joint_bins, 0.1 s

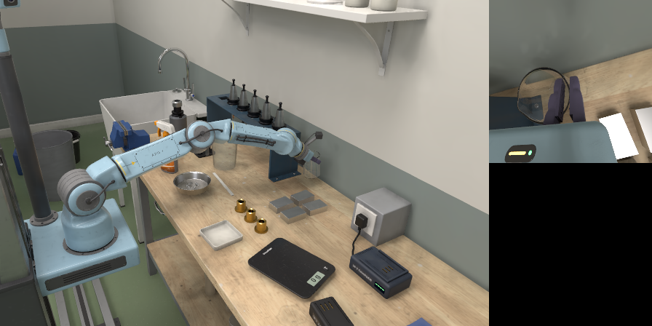R joints -7 73 -38 39 52 26 147, 929 -57 1002, 81 -9 -57, -10 -99 1, 9. Torso joints 564. Base. Camera -18 -1091 1693, 45 77 -46, 87 -50 2

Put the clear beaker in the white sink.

126 119 127 135 126 132 126 0 128 128 128 128
